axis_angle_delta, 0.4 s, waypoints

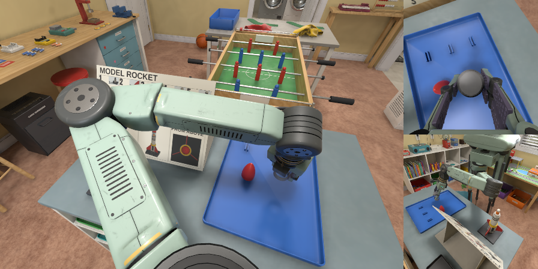R 556 -212 110, 35 -27 -90, -61 -79 0, 41. Base. Head 3 45. Camera 237 4 549, 70 4 -71, 6 -100 0

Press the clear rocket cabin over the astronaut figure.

position: -1.7 14.2 7.6; rotation: 0.00 0.00 1.00 28.0; gripper: 3.0
base: 0.0 0.0 0.0
head: -0.1 0.0
